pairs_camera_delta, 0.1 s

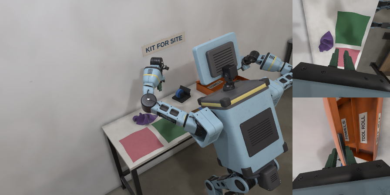R 734 -243 1895, -33 30 90, 51 86 -10, 26. L 95 -63 1642, 12 82 55, 40 47 -79, 16. Base. Camera 1213, -13 -82 -56

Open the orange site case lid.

R: position x=-14 y=-29 z=-2 rotation rx=+0.0 ry=+0.3 rz=+0.3 grip=-4 | L: position x=+0 y=+0 z=+0
